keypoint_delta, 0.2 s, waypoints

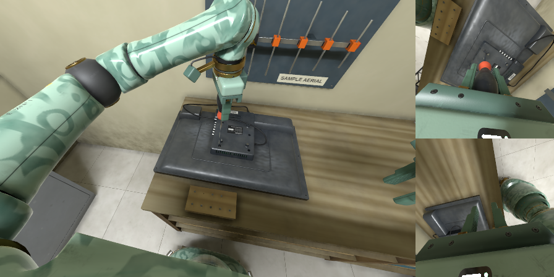R 370 293 98, -1 100 -1, -20 -1 -98, 30. L 44 300 326, 0 100 0, -17 0 99, 35. Base. Head 11 53. Camera 1260, 0 80 60, 100 0 0

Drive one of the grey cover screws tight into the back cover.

R500499500499500500499501500 L501498498490500456506500544 B500500500
